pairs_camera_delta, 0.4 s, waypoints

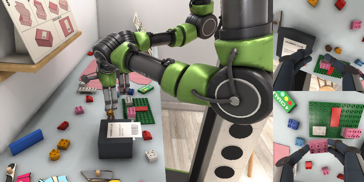R -65 -13 898, -4 86 50, 26 50 -83, 43, tips 0 -30 145, 12 30 146, -12 30 146. L -100 46 720, -3 86 51, -33 -49 81, 31, tips 0 24 144, 12 -24 145, -12 -24 145. Base. Camera 1281, 3 -86 -50

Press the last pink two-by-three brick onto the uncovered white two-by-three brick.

R: position x=+33 y=+3 z=+3 rotation rx=-0.2 ry=+7.2 rz=+3.6 grip=-17 thumb thumb_x=+0 thumb_y=+29 thumb_z=-11 index index_x=+0 index_y=-24 index_z=-7 middle middle_x=+0 middle_y=-24 middle_z=-7 | L: position x=-84 y=+25 z=-104 rotation rx=-0.1 ry=-14.7 rz=-8.1 grip=+9 thumb thumb_x=+0 thumb_y=+5 thumb_z=+1 index index_x=+0 index_y=-4 index_z=+1 middle middle_x=+0 middle_y=-4 middle_z=+1 | base forward=+0 left=+0 turn_left=+0.0
